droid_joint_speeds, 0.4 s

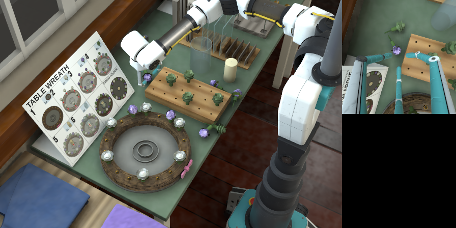R joints 86 15 -105 85 71 -91 -96, 651 -86 862, 14 -37 -92, -97 16 -21, 46, tips 0 -29 199, 25 15 199, -25 15 199. Torso joints 378. Base. Camera -119 942 2229, 33 -52 -78, -85 -53 -1

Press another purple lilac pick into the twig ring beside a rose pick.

[-0.05, -0.03, -0.07, -0.10, -0.09, 0.04, -0.05, 0.73, 0.000, 0.000, 0.000, 0.000, 0.000, 0.000, 0.000, 0.000, 0.000, 0.000, 0.000, 0.000, 0.000]
